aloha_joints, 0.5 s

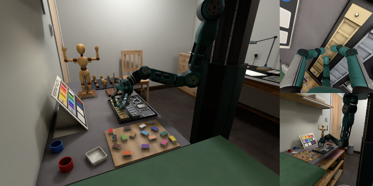R joints 38 2 101 38 -46 141, 488 -218 831, 45 -7 -89, -88 16 -45, 23, tips 0 -12 149, 20 11 152, -21 12 153. Torso joints 685. Base. Camera 795 501 1215, -50 -78 -37, -84 54 -1
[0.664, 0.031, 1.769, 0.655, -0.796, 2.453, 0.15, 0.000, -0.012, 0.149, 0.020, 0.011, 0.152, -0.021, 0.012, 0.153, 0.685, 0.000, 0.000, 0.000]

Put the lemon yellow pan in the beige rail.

[0.664, 0.034, 1.781, 0.647, -0.808, 2.464, 0.27, 0.000, -0.027, 0.152, 0.024, 0.014, 0.152, -0.024, 0.014, 0.153, 0.685, 0.000, 0.000, 0.000]
